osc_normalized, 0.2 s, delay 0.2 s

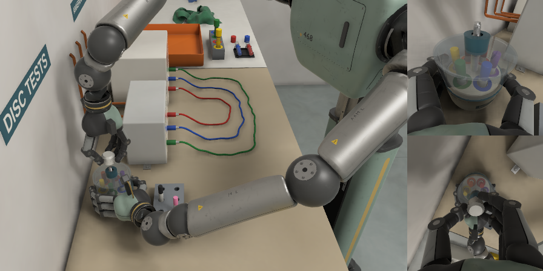R 671 -107 158, 1 0 -100, -96 -27 -1, 27, tips 0 -22 145, 23 14 146, 0 23 147, -23 15 146. L 668 -107 38, 19 -95 -25, -98 -20 -1, 94, tips 0 54 145, 23 -55 147, 0 -58 147, -23 -59 147. Base. Camera 778 644 790, -35 -70 -62, -90 44 2

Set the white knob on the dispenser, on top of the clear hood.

[0.001, 0.001, -0.030, 0.000, 0.000, 0.000, 0.82, 0.000, 0.000, 0.000, 0.000, 0.000, 0.000, 0.000, 0.000, 0.000, 0.000, 0.000, 0.000, 0.000, 0.000, 0.000, 0.000, 0.000, 0.000, -0.26, 0.000, 0.000, 0.000, 0.000, 0.000, 0.000, 0.000, 0.000, 0.000, 0.000, 0.000, 0.000, 0.000, 0.000, 0.000]
